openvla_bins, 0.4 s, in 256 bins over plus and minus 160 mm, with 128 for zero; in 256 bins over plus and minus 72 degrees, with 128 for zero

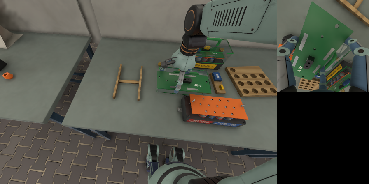R 175 -72 522, -1 51 86, 11 -86 50, 128, tips 0 -77 147, 61 35 148, -61 34 148. Base. Camera 1417, 0 -51 -86

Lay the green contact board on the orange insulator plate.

201 167 106 128 128 128 203 128 128 128 128 128 128 128 128 128 128 128 128
